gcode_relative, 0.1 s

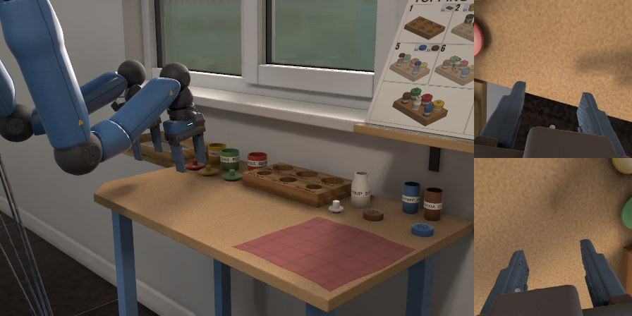R 502 -162 77, 17 -1 -99, 99 0 17, 58. L 503 28 74, 17 -1 -99, -99 1 -17, 58. Base. Camera -371 -1256 447, 67 70 -25, 72 -69 -1

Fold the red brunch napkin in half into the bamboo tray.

M100 (base) -1.6 -24.3 0.0
